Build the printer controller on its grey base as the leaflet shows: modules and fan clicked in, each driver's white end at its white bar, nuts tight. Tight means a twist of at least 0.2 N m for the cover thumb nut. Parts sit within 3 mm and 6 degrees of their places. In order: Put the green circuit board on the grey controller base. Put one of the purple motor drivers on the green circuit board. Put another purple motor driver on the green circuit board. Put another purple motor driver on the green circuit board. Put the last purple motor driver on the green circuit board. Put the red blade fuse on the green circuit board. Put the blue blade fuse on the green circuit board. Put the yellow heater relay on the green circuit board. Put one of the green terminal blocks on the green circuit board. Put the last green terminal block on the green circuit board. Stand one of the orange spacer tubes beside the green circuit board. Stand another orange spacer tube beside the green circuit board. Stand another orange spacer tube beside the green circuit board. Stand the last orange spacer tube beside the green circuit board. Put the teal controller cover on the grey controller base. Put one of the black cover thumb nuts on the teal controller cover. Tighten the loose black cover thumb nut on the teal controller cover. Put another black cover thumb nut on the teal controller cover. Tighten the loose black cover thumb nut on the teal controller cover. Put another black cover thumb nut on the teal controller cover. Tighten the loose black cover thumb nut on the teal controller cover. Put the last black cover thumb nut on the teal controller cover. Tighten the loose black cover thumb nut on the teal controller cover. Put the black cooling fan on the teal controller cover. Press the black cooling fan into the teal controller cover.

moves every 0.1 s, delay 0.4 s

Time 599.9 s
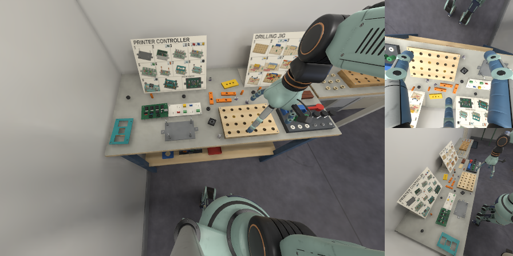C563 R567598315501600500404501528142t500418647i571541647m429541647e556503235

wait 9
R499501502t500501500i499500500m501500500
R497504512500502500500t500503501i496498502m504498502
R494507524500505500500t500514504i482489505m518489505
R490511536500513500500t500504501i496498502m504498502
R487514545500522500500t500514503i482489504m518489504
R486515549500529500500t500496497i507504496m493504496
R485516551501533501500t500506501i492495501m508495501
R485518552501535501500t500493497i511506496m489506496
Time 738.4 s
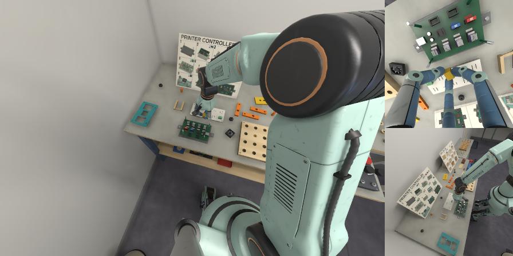C563 R519646347500600500454500589016t500482646i512507646m486508646e540526285

R492502482500460500500
R492507480500460499500
R492511481500463499500
R494517487500473500500
R498521494500484500500
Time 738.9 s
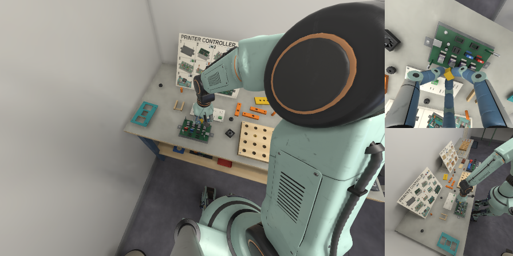C563 R515646338500600500406500534016t500482646i512507646m486508646e538523281

R500515499t500510496i491495496m511492494
Rt500508497i494496497m509493495
R500500500500500500500
hold
hold
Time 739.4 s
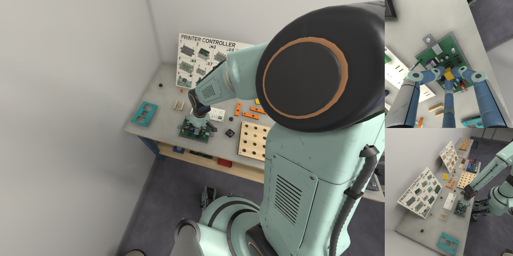C563 R511653330501600500403501477016t500482646i512507646m487508646e535523281

R499502499501499500500
R499505498
R499505499
R499503501
hold
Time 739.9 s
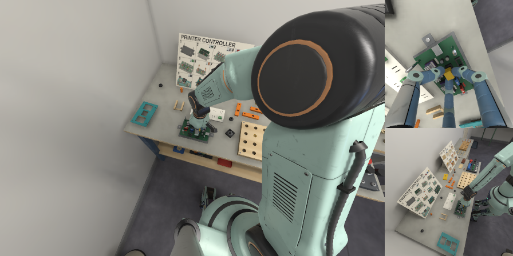C563 R511655330501600500403501475016t500482647i513507646m486508646e535524282

R499501501
R498502501
hold
R501501500t501510495i492496496m511492494
R502501499t501511495i490495495m512491493
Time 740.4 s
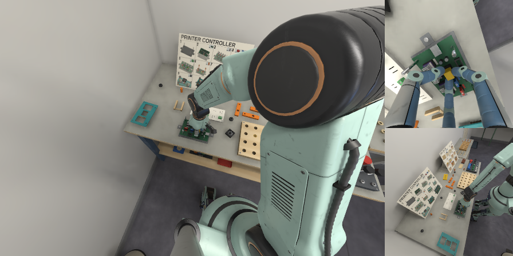C563 R511656330501600501403501474016t500482647i513507646m486508646e534525283

R500501499t501512494i489494494m513491492
R498501500
R499501499
R501501498
R501501500
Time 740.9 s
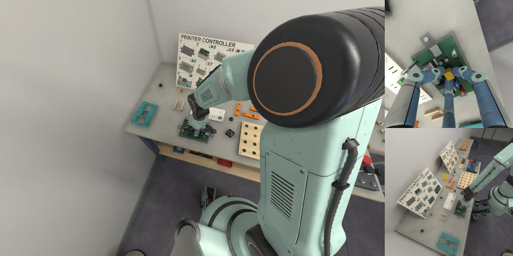C563 R511657330501600501403501474016t500483646i512507646m486508646e534525283

R501501502
R500502501
R500503500
R500504500
R500505500500500499500
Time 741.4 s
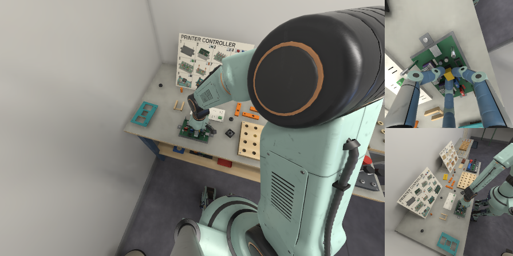C563 R511657330501600501403501474016t500483646i512507646m486508646e534525283

Rt501511495i491493496
hold
hold
R500499500
R500495500
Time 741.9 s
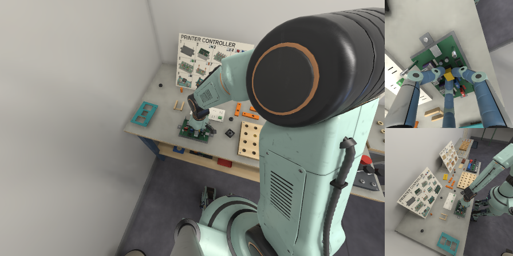C563 R511657330502600501403502474015t500483646i512507645m486508646e534525283

R499496500t501510495i492494495m511492494
R499499500t501509496i494495496m509493495
R500502501
R500502503t501509496
R499501503m509493496
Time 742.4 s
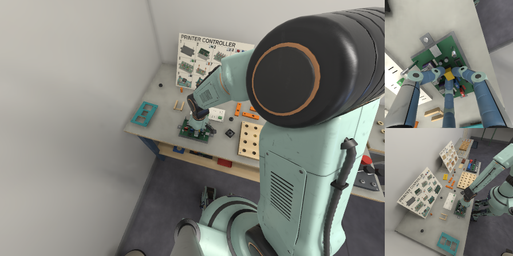C563 R511657330502600501403502474016t500483646i512507646m487508646e534525283

R499501502
R498502501t501510496i492495496m510492494
R498502501t501511495i490494495m512491493
R500502500t501512495i489494495m513490492
R502502499t501512495
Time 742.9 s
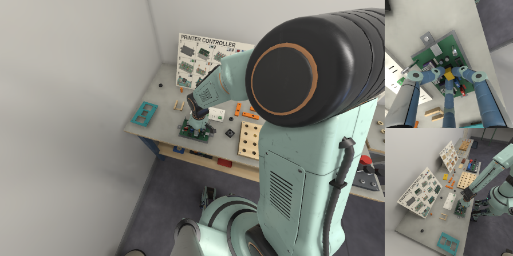C563 R511657331502600501403502474016t500483646i513507646m487509646e534525283

R500502500t501512495
R497502500t501512494
R499502499
R501502499
R501502500
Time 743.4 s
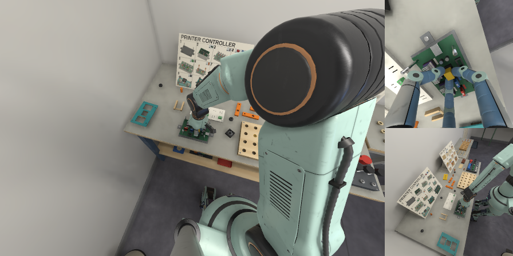C563 R511657331502600501403502474016t500483646i513507646m487509647e534525283

R500502502
R500503501
R500504500
R500505500
R500506500
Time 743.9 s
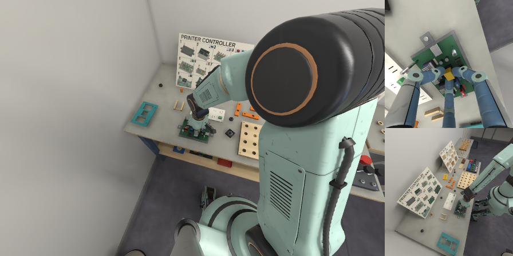C563 R511657330502600501403502474016t500483646i513507646m487509647e534525283

R500506500t501512495i490495496m512489493
hold
hold
R500501500
R500497500
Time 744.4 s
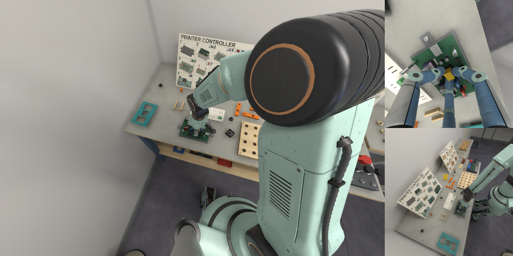C563 R511658331502600501403502474016t500483646i513507646m487509646e534526284

Rt501512494i489494494m512489492
R499499499t501510495i491495495m510490493
R499500501t501508496i493496496m508491494
R500501503i494496497
R500501503t501509496
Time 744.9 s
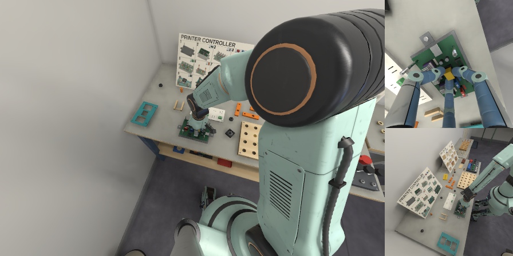C563 R511657330502600501403502474016t500483646i513508646m487509647e534525283

R499502502t501510496i492496496m510491494
R498502502t501511495i490495495m511490493
Rt501512495i489494495m512490492
R500502501t501512494
R502502500t501512494
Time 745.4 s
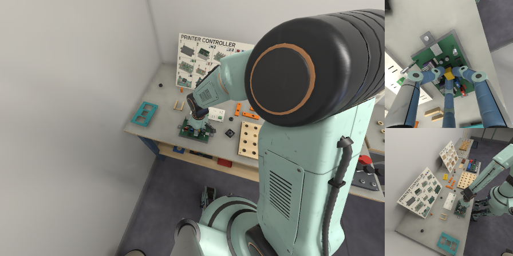C563 R511657331502600501403502474016t500482646i513507646m487508647e534526284

R500502500t501512495
R497502501
R499502500
R501502499
R501502501
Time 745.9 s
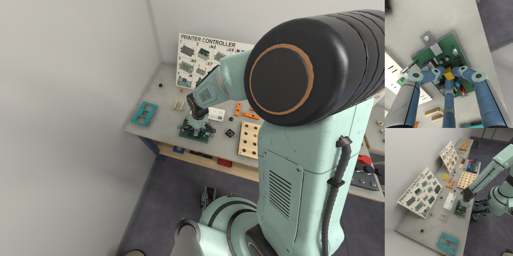C563 R511657331502600501403502474016t500483646i513507646m487509646e534526284

R500503502
Rt501512494i490495495
R499504501
R499506501
R499506501
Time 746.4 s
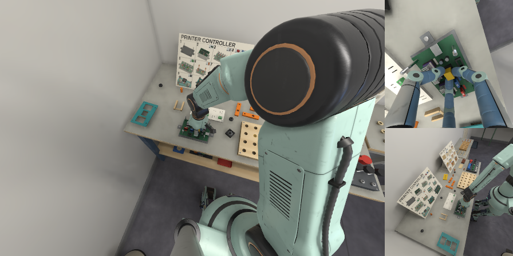C563 R511657331502600501403502474016t500483646i513507646m487508646e534526284

R500506501
hold
hold
R499501501
R499497500
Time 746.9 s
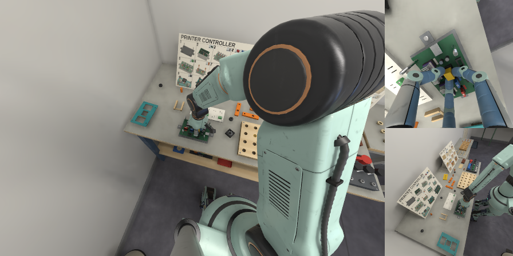C563 R510658331502600501403502474016t500483646i513507645m487508646e533526284

Rt501512495m511489493
R499499499
R500501501
R500502504
hold
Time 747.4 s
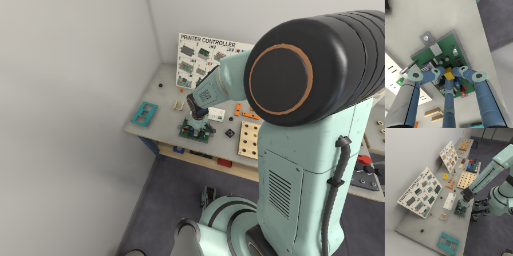C563 R511657331502600501403502474016t500483646i513507646m487508646e534526284

R499503503
R498503503
hold
R500503502t501512494i490496496
R502503501
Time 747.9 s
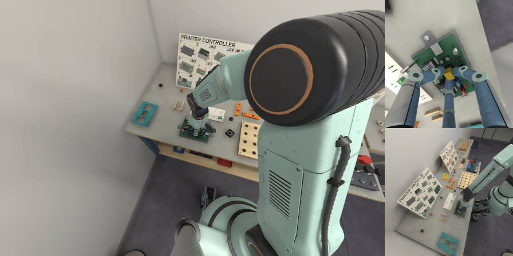C563 R511657331502600501403502474016t500483646i513507646m487508646e534526284

R500503501
R497503501
R499503501
R501503500
R501503501
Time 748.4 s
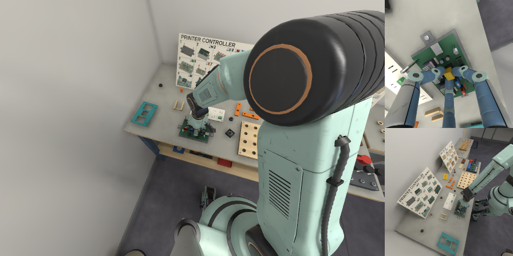C563 R511657331502600501403502474016t500483646i513508646m488508646e534526284

R500503503t501512495i489495496
R500504503t501512495i490495497m510489493
R500505502
R499506501
R499507501
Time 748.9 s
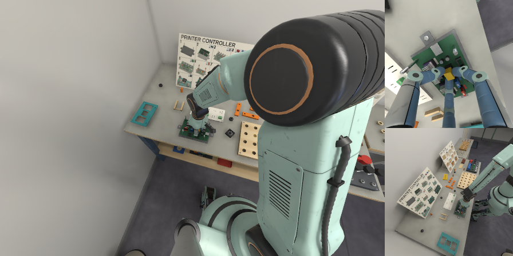C563 R511657331502600501403502474016t500483646i513508646m488508646e534526284

R500507501
hold
hold
R499502500
R499499498t501512495i490495496m510490494
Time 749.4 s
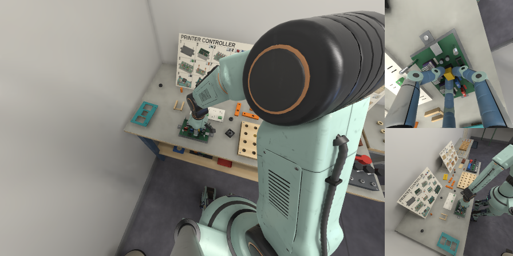C563 R510658331502600501403502474016t500483646i514508646m488508646e533526285

R499496499t501512495i488494494
R499493500t501512494
R499494500
Rt501512494
hold
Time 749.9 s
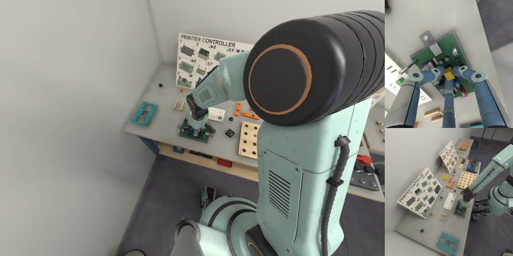C563 R510658331502600501403502474016t500482646i513508647m488508646e534526284

hold
R500501500t501516492i483490490m516487489
R500503500t501518491i482489488m518486487
R500505500t501518491i482488488
R499505500t501518491
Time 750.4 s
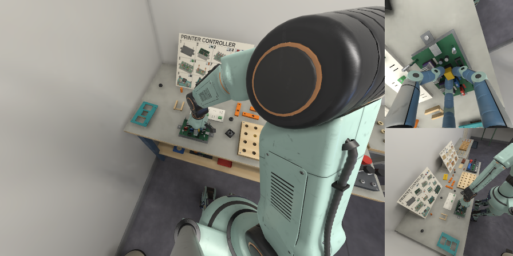C563 R510656331502600501403502474016t500482646i513508647m487508646e534525283

R499505500t501518490m517487488
R499505500t501518490
R500506500t502518491i481489488
R500508500t502518491i482489489
R499509500t502518491i483490490m516488489
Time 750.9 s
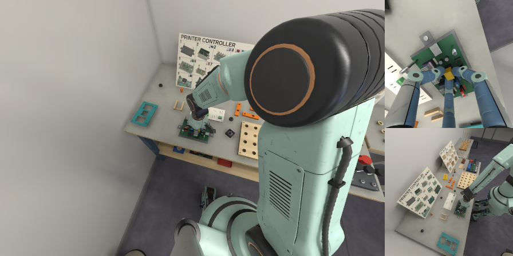C563 R510657331502600501403502474015t500482646i513507646m488507646e534526284

R499509500t500517492i480489487m520488487
hold
hold
R500504500
R500502500m518489488
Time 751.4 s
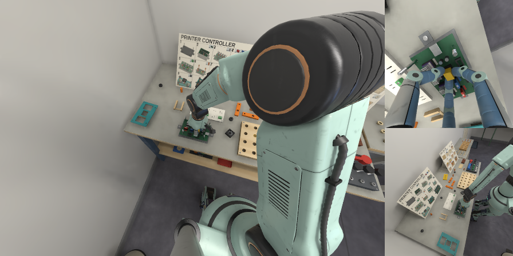C563 R510658331502600501403502474015t500482646i513507646m489507645e533526285

R499501500
hold
hold
hold
hold
